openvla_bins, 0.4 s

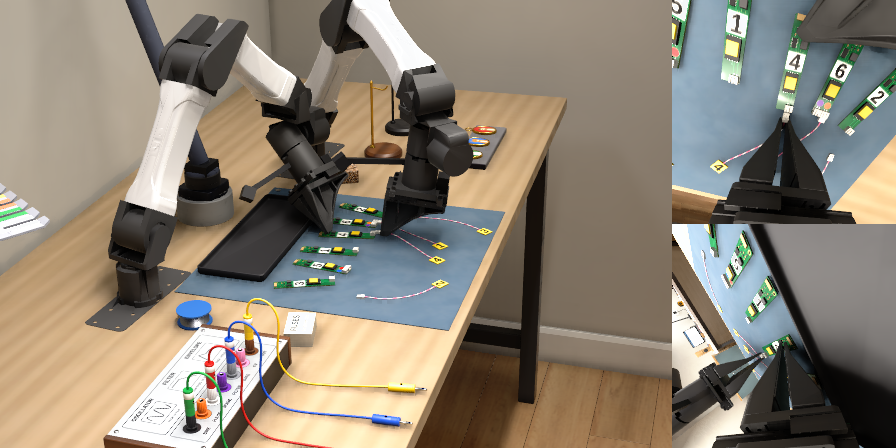R -18 5 1893, 57 81 -14, -51 48 72, 3. L 82 8 1875, -11 90 42, 15 -41 90, 7. Camera 823, -3 -90 -43

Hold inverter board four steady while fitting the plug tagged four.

128 128 128 128 128 128 12 128 130 129 129 128 129 0
